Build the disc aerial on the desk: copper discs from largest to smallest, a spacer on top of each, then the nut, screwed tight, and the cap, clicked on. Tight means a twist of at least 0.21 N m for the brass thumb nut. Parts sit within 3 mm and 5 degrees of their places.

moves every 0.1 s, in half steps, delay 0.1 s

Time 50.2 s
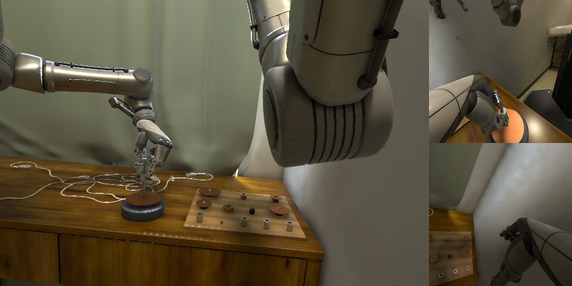C511 R548487395500600500569500573104t509490633i525612635m507613635r489613631e529501319 L461556418485592465410502544004t516465634i517437635m507452568r489454561e380491400

L500550498
L502530496
L500512498
hold
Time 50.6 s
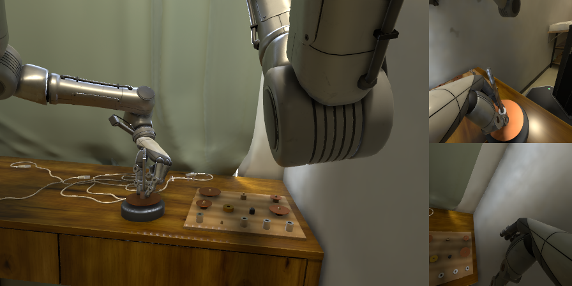C511 R548487395500600500569500573104t509490633i525612635m507613635r489613631e529501319 L461564418485593465410502544004t516465634i517437635m507452568r489454561e382494398

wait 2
Li502512496r500499500
Lt501493498i500503499m500500501
Lt498509503i499484503m500500502r500500501
Lt495528503i498471503m500500505r500502505
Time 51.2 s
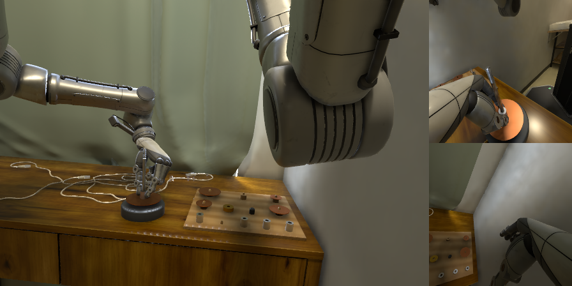C511 R548487395500600500569500573104t509490633i525612635m507613635r489613631e529501319 L461564418485593466410502544005t516465634i517436636m507452568r489453561e382494398

Lt494538501i498461500m500500507r500501506
Lt494535497i500473498m500501505r500503508
Lt497522496i501480496m499500506r500502507
Lt498511497i501489497m499501505
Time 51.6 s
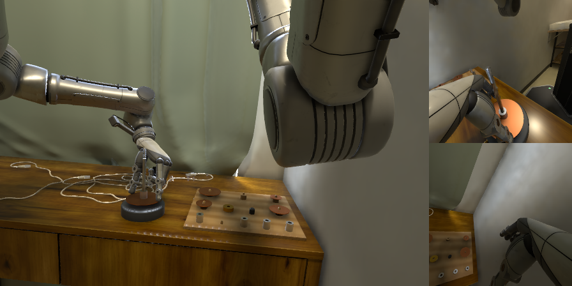C511 R548487395500600500569500573104t509490633i525612635m507613635r489613631e529501319 L461564418485593466410502544062t510503635i516397637m507452575r489456569e382494398

hold
L500492496t500497500i500502500
L500476498t501492501i500506501
L500456498t502490501i500508500
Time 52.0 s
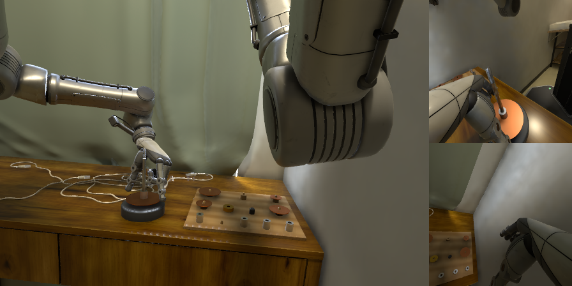C511 R548487395500600500569500573104t509490633i525612635m507613635r489613631e529501319 L461563418485593466410502544068t509508633i516393636m506453580r489457572e382493399

L502426500t502490500i500506499
L502402502t502490499i500504498e482472518
L502392502t502490496i500505499
L504392504t501495498i500506498
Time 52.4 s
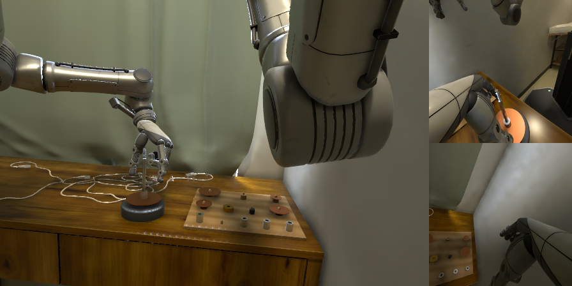C511 R548487395500600500569500573104t509490633i525612635m507613635r489613631e529501319 L462546419485593466410502544050t511494633i516402635m506453580r489457572e377487402

L520404518498494500500t501495496i500506497
L539426535498486500500i500505496
L561458555498480502500t500495499i500504500r500500499
L577488567500476502500t500500499i500500499
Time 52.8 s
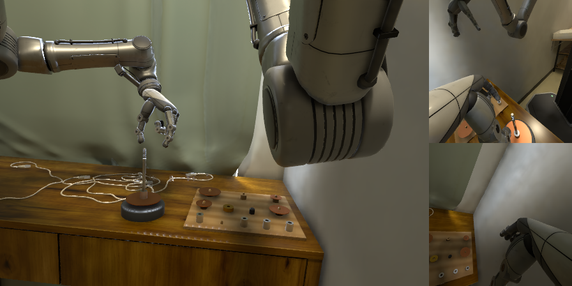C511 R548487395500600500569500573104t509490633i525612635m507613635r489613631e529501319 L468528424487593465408502538039t513487629i516410632m506453580r489457572e381482409

L581512571500472500500t500498500i500502500
L579528569502472500500t500494499i500506499m501500498r500499498
L572548562502476502500t500501500i500499499m500500501r500500501
L565562556502478500500t500499500i500500499m500500501r500500501
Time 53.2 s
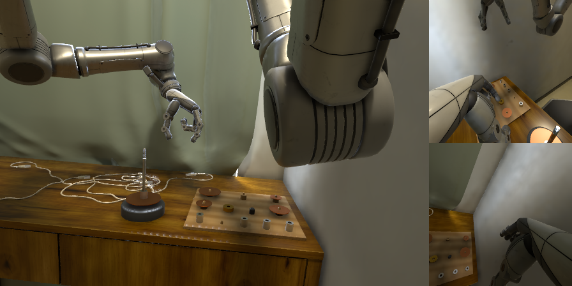C511 R548487395500600500569500573104t509490633i525612635m507613635r489613631e529501319 L485532440493592462402501520033t514483629i516414632m507453579r489456570e397486415

L563572552504478500500t500496500i501504500m500500498r500500499
L561576551504478502500t500503500i500499499m500500501r501500500
L555580547504480502500m500500501r500500501
L546580540504482500500r500500501
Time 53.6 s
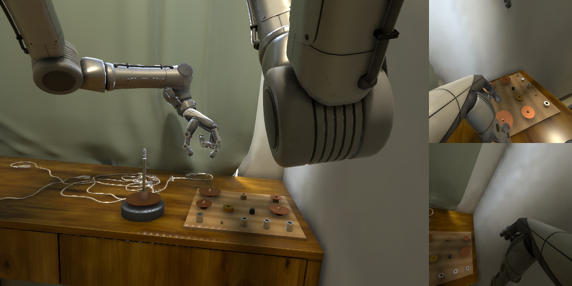C511 R548487395500600500569500573104t509490633i525612635m507613635r489613631e529501319 L499548452498592461400499504035t513484629i517414631m507453579r489457571e415490416

L528570523504488500500
L511554507
L502530498
hold
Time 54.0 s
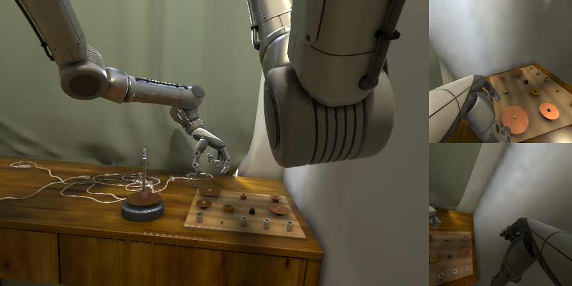C511 R548487395500600500569500573104t509490633i525612635m507613635r489613631e529501319 L504562457500592461400499497039t513488629i516411630m506453580r489456571e424491415

hold
hold
hold
hold
hold
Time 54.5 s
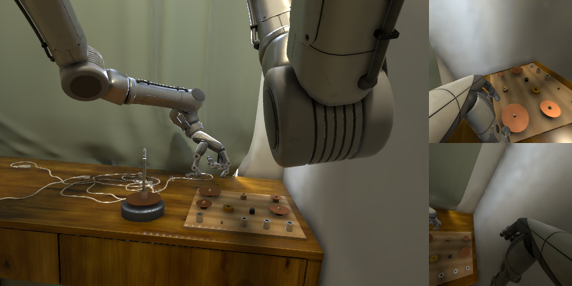C511 R548487395500600500569500573104t509490633i525612635m507613635r489613631e529501319 L504562457501593462400499497039t513488629i516411630m506453580r489456571e424491415

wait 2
L501504484
L499510472
L499516464
L499520466
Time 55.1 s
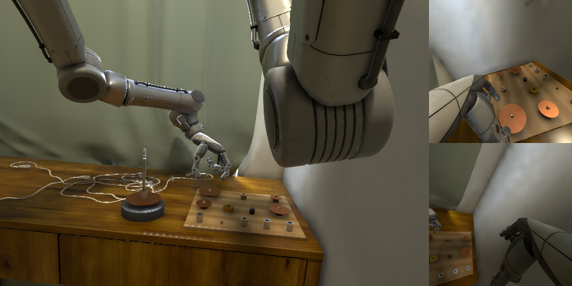C511 R548487395500600500569500573104t509490633i525612635m507613635r489613631e529501319 L504564454500593463400499497039t513488629i516411630m506453580r489456571e422494412

L500522476
L501520488
L499520494
L500518496
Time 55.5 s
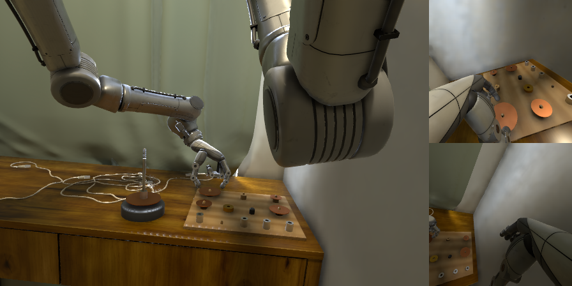C511 R548487395500600500569500573104t509490633i525612635m507613635r489613631e529501319 L504569450500593462400499497039t513488629i516411630m506453580r489456571e422496410

L500510498
hold
hold
Li500502498
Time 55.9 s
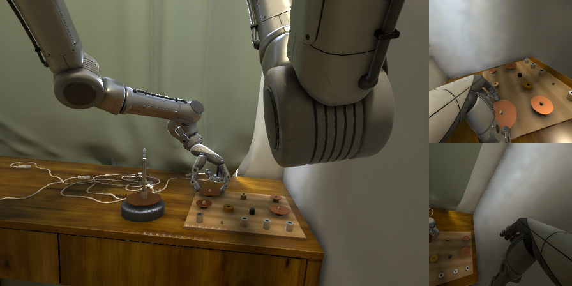C511 R548487395500600500569500573104t509490633i525612635m507613635r489613631e529501319 L504572450501593463400499497040t513488629i517411630m506453580r489456571e423496410

Li500505495
Li500505495
Li500505496
Lt500495499i500504501m500500499
Lt501491499i501505502m500500497r500500498
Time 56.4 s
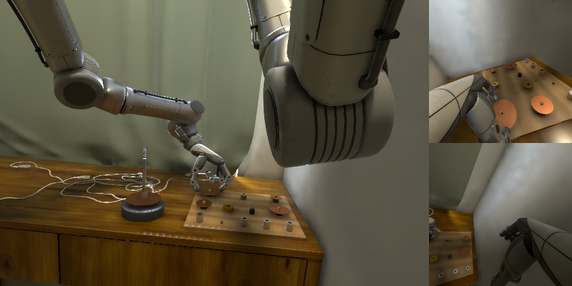C511 R548487395500600500569500573104t509490633i525612635m507613635r489613631e529501319 L504572450501593462400499497039t513489629i516414625m506453580r489456571e423496410

Lt501492499i501506501m500500496r500500497
Lt501492498i501508498r500500497
Lt500492498i500509497m500500497r500500497
L500492496t500491498i500510497m500500497r500500497
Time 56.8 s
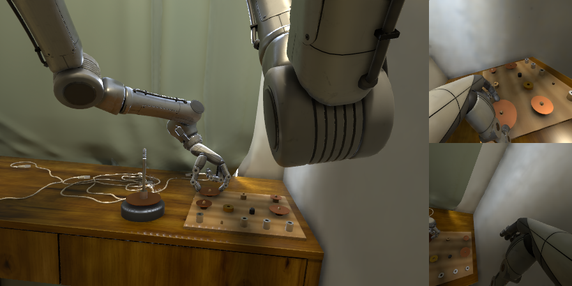C511 R548487395500600500569500573104t509490633i525612635m507613635r489613631e529501319 L504572450500593463400499497036t513485627i517414627m507453576r489456568e423496410

L500484498t501490499i501511498m500500497r500500497
L500472498t501489499i502512498m500500497r500499497
L500466498t501488498i502512497m500500497r500499497
L500464496t501487498m500500497r500499497
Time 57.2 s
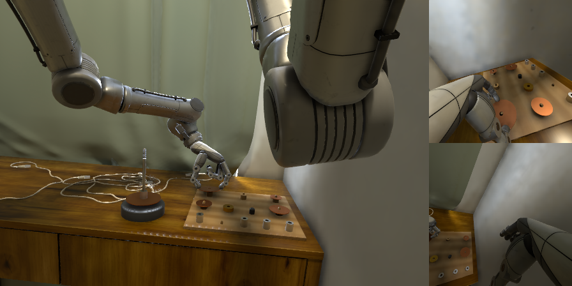C511 R548487395500600500569500573104t509490633i525612635m507613635r489613631e529501319 L504568450500593463400499497036t513486627i517415626m507453572r489456564e420496410

L500468496t501487498m500500497
L500480496t501487498m500499498r500499498
Lt501487498m500499498
Lt501487498r500499499
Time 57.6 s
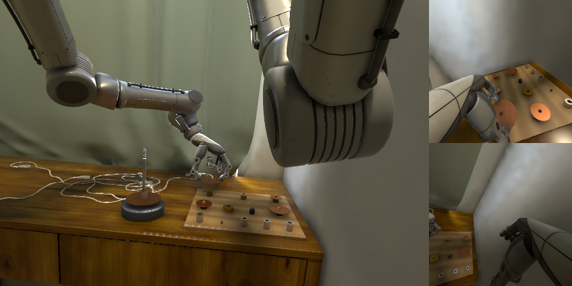C511 R548487395500600500569500573104t509490633i525612635m507613635r489613631e529501319 L504563450500593463400499497036t513486627i517415626m507452569r489455561e418495411

Lt501487498r500499499
L500494496t501487498
L491480491502504500500t501487498
L480462484502510500500t501487498
